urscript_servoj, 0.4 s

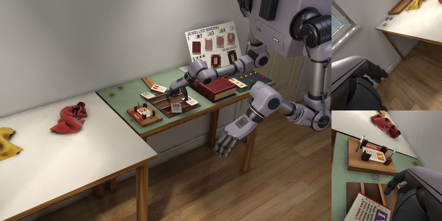R joints -26 5 109 -15 -50 33, 324 -331 55, 0 0 -100, 92 -40 0, 43, tips 15 7 120, 24 86 121, 5 43 74, -11 40 66, -27 38 60. L joints -14 9 138 5 -87 6, 370 290 237, 0 0 -100, -100 0 0, 96, tips 15 12 123, 26 -105 124, 5 -106 125, -16 -106 122, -40 -102 103. Torso joints 677. Base. Camera 972 1117 1039, -31 -77 -55, -94 35 4
servoj([-0.4585, 0.0795, 1.9046, -0.2646, -0.8748, 0.5842]) # right
rq_move(141) # right
set_thumb([0.015, 0.007, 0.120]) # right
set_index([0.024, 0.086, 0.121]) # right
set_middle([0.005, 0.043, 0.074]) # right
set_ring([-0.011, 0.040, 0.066]) # right
set_little([-0.027, 0.038, 0.060]) # right
servoj([-0.2431, 0.1508, 2.4081, 0.0952, -1.5138, 0.1119]) # left
rq_move(0) # left
set_thumb([0.015, 0.012, 0.123]) # left
set_index([0.026, -0.105, 0.124]) # left
set_middle([0.005, -0.106, 0.125]) # left
set_ring([-0.016, -0.106, 0.122]) # left
set_little([-0.040, -0.102, 0.103]) # left
set_torso([0.677])
set_base([0.000, 0.000, 0.0000])

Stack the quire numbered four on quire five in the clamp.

servoj([-0.4113, 0.0232, 1.7672, -0.3317, -0.7875, 0.5974]) # right
rq_move(142) # right
set_index([0.024, 0.085, 0.121]) # right
set_ring([-0.011, 0.041, 0.066]) # right
